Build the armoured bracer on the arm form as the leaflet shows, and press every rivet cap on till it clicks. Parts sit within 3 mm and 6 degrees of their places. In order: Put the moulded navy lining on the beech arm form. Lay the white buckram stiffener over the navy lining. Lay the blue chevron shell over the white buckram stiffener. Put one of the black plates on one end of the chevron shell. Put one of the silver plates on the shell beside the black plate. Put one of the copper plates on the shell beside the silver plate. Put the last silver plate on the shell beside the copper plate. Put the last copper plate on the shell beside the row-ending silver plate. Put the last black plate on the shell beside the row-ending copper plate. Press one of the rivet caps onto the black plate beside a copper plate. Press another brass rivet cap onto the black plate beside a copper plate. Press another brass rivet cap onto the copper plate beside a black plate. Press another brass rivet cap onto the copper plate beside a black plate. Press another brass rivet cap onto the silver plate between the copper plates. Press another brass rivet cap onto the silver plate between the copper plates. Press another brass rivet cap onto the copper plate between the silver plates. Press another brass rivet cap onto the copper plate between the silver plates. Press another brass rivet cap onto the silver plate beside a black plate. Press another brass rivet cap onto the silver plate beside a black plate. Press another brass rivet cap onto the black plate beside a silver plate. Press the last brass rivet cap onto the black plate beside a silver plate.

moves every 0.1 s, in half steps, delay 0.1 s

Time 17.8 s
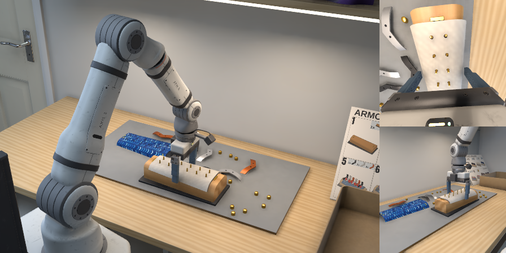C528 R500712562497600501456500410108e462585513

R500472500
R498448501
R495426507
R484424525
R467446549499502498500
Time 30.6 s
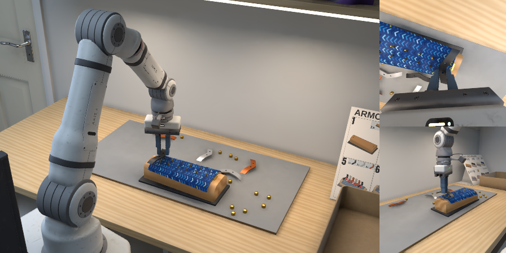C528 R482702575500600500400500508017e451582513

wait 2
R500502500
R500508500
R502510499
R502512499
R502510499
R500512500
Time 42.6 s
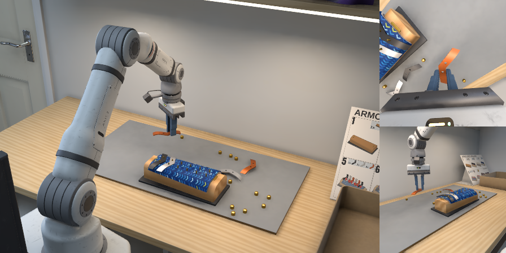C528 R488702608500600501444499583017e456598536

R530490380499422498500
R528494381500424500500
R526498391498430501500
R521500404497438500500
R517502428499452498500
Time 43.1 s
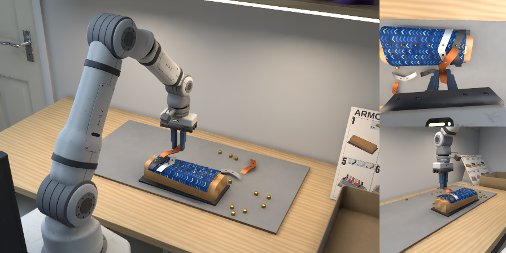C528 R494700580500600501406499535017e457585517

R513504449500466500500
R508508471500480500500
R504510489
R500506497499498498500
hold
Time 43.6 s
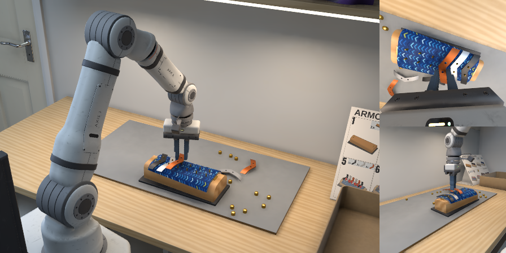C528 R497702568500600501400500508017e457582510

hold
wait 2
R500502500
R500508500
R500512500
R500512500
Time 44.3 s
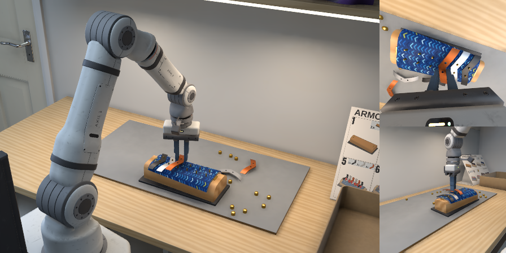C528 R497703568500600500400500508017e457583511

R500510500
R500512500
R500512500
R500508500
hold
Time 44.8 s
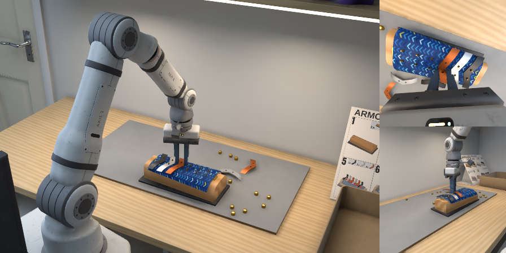C528 R497706568500600500400500508017e458584513

hold
R500498500500500500510
R500498500500500500504
hold
R501488502500498500500
R503470500500496500508
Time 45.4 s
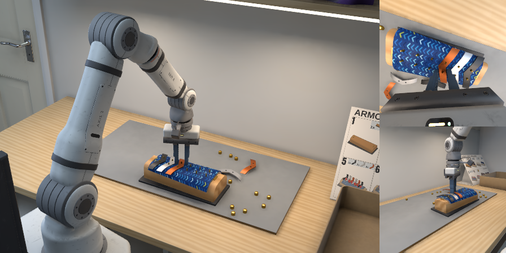C528 R497706568500600500400500508021e458584513

R517466505500478500500
R536476510500454500500
R556490517498432501500
R567498521498418501500
R573504521500412500500
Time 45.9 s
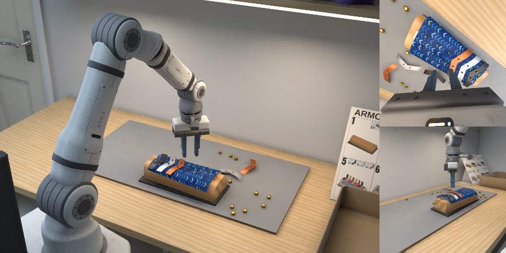C528 R506700570500600500405500470029e460584512

R573508521502410499500
R573514521502408499500
R573520521500408500500
R570534521500414500500
R563546519500422500500
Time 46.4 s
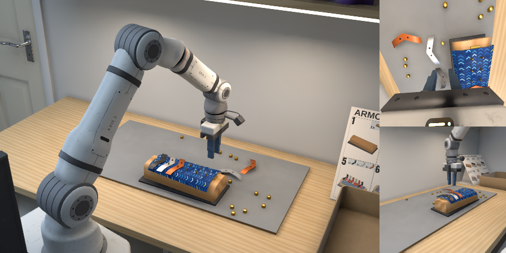C528 R526704576500600499458499409029e472593519

R547550514502442499500
R527548509502464499500
R511536504502482499500
R503524500
R500512500
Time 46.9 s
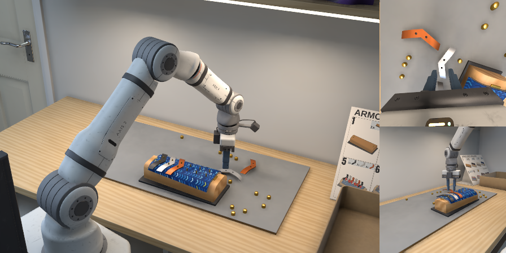C528 R535715579500600500495500400029e481603525

R499504498
hold
hold
hold
R500512503
R500526503500498500500
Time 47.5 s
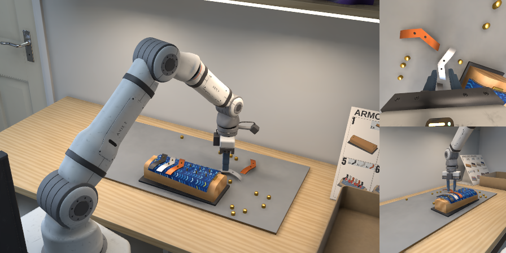C528 R534716579500600500495500400029e482603526

R500526503
R500518500500500500479
R500508500500500500500
hold
hold
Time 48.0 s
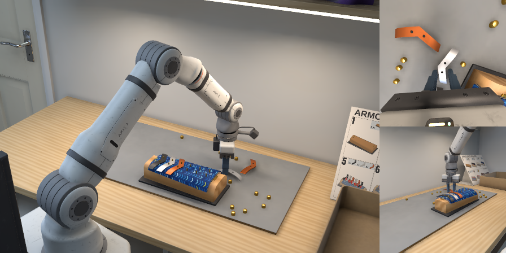C528 R534721579500600500496500400022e483606527

hold
hold
R500496500
R499480498
R496460498500504500500
R488436494500518500500
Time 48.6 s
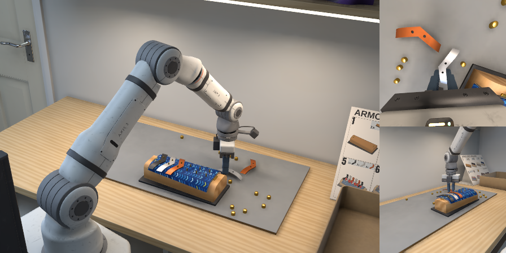C528 R535720579500600500496500400017e483605527

R479420489500534500500
R464424480500558500500
R450440473498578501500
R444464471498586501500
R442480469498588501500
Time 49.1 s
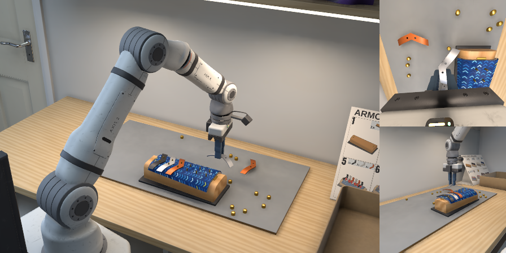C528 R527703575500600500456500410017e474593519

R442492469500590500500
R442498472500590500500
R445500472498586501500
R449500474498580501500
R460502478500562500500
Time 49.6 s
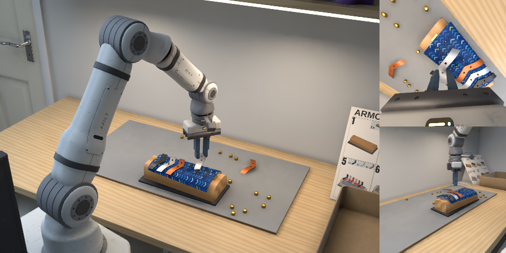C528 R512700568500600500405500469017e464585512

R472506484500544500500
R483508491498528501500
R491508495498516501500
hold
hold
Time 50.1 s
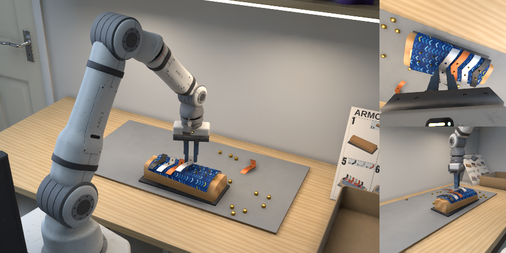C528 R505702564500600499400500507017e460583510

hold
hold
R500500500
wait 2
R500502500
R500506500502500499500
R500510500
R500512500
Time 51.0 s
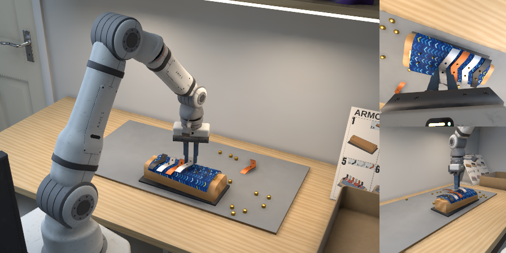C528 R505702564500600500400500507017e461583510

R500512500
R500512500
R500510500
R500508500
hold
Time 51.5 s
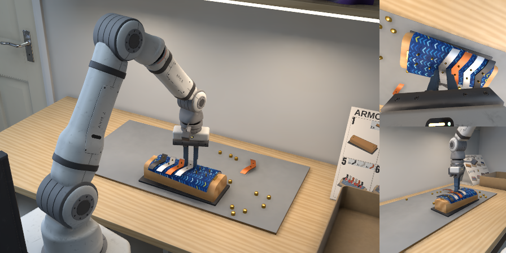C528 R505706564500600500400500507017e462584511

hold
R499500498500500500510
R500500500500500500504
hold
R502488499
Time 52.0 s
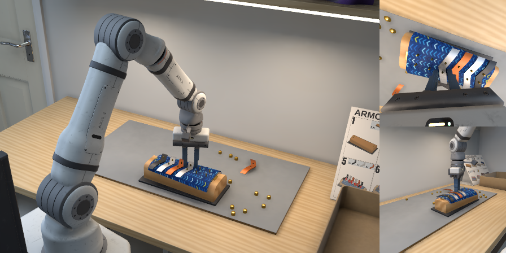C528 R505706564500600500400500507027e462584512

R503472500501502502506
R519466508501510502500
R546474520500520500500
R575488530498530501500
R597496538500540500500
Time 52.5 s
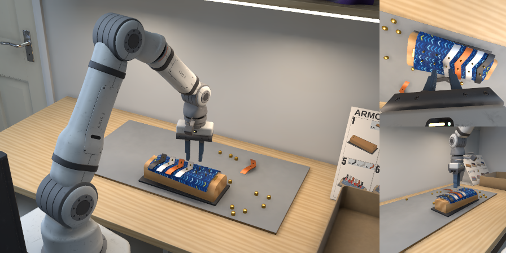C528 R509701566500600501401500515029e463584511

R608504542500546500500
R609510544499548498500
R606516544499546498500
R603522543502544499500
R594532538502542499500
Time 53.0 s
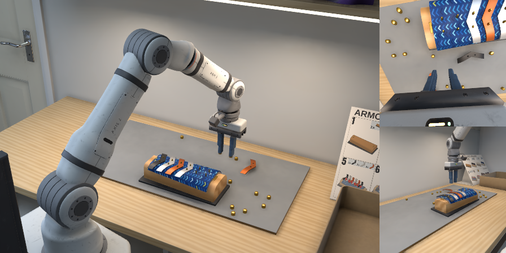C528 R537702577500600500415500552029e479598521

R583544534500536500500
R561550526500526500500
R537548514502516499500
R515536506500508497500
R504524502
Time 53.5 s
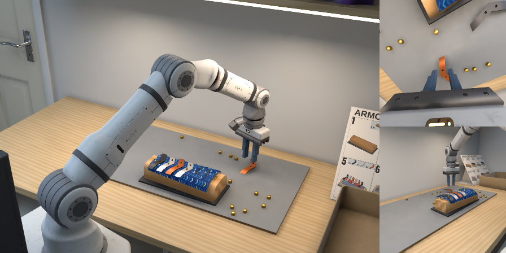C528 R556713584499600500433499574029e493615528

R501514502
hold
hold
hold
hold
R500512503
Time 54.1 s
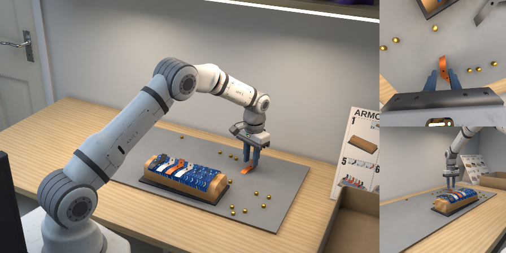C528 R556716584500600500434500575029e494617529

R501526504
R500526503500498500500
R500518500500498500479
hold
hold
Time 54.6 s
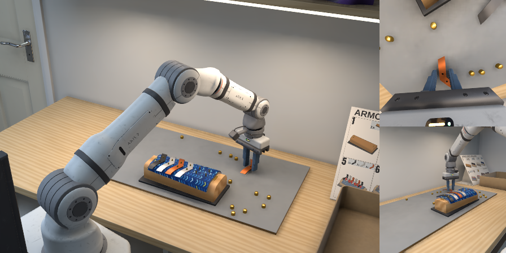C528 R556721585500600500433500574028e495620531

hold
hold
hold
R500496500
R497482500
R495464497
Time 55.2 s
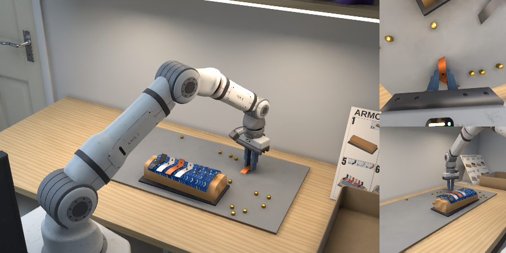C528 R557721585500600500433500574017e495620531

R479444486
R462430474
R441432460
R426446449
R416462442
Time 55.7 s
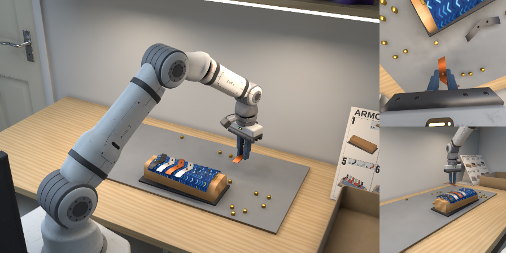C528 R547706579501600500433500574017e487607525

R409472440
R406482436
R405488435
R406492436
R414496443
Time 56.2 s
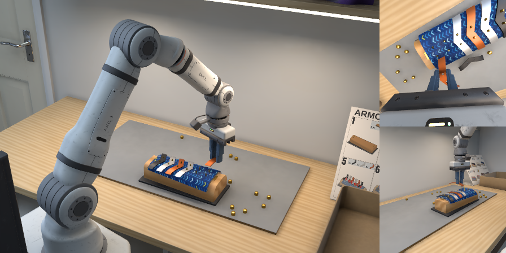C528 R523700562501600500433500574017e470588512

R434500455
R455504469
R475508484
R489510493
R498508497
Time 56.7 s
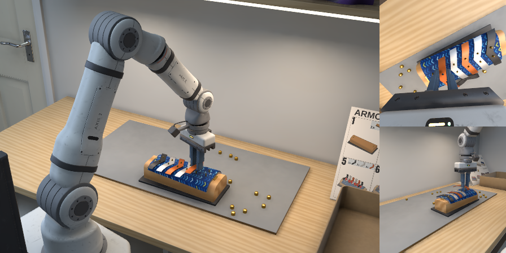C528 R509701554500600500433500574017e461581504

hold
hold
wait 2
R500502500
R500506500
R499510498500498500500
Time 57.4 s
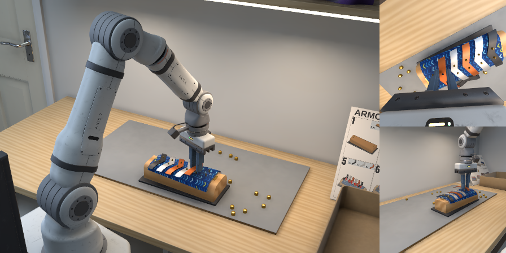C528 R509702553500600500433500574017e461581505

R499512498
R499512498
R499510498
R500510500
R500508500
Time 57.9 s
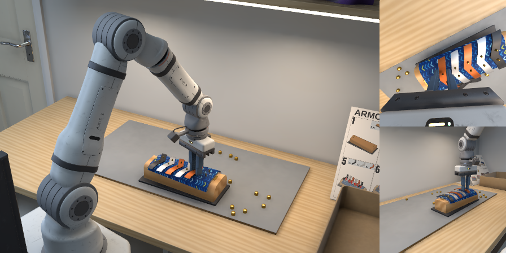C528 R509705553500600500432500574017e462582506

hold
hold
R499500498500500500510
R500500500500500500504
hold
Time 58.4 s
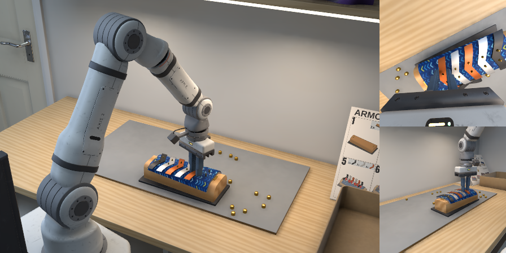C528 R509706553500600500432500574022e463583506

R500490500
R500476500
R501470507500506500500
R501478520500514500504
R504488543500530500500
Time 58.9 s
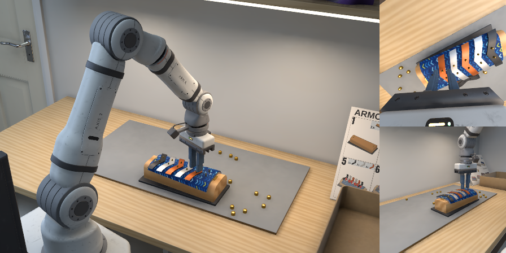C528 R509702554500600500435500576021e461581505

R508492565500550500500
R510494584500564500500
R512498595500570500500
R508500588502564499500
R508504568502552499500
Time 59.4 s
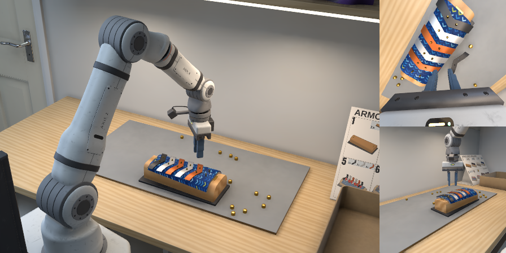C528 R511700574500600500480500598025e464586514

R504522543501534502500
R503552526501520502500
R503566513502510499500
R500562503
R499544498
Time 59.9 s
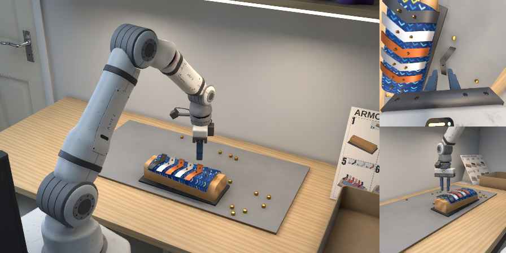C528 R512711583500600500503500600025e468594524

R499528498
R500514500
hold
hold
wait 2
R501514502
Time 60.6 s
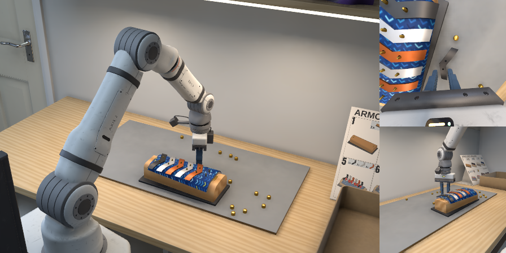C528 R512716583501600500503500600025e470597527

R502526503500498500500
R502528503
R500518500500498500483
hold
hold
